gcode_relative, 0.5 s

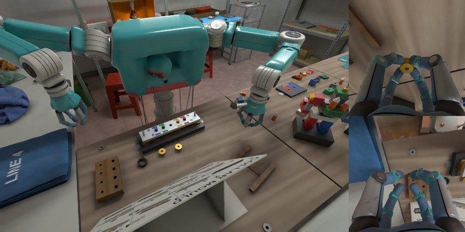R 309 -376 184, 0 0 -100, 68 73 0, 20, tips 0 -17 123, 17 0 123, 0 17 123, -17 0 123. L 431 269 82, -1 0 -100, -80 -59 1, 18, tips 0 16 122, 16 0 122, 0 -16 122, -16 0 122. Base. Camera 803 -151 576, -71 19 -68, 29 96 -3

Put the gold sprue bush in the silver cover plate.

T2 G91 G1 X-38.2 Y-106.7 Z13.2 A0.2 B-0.1 C2.9 S3.2
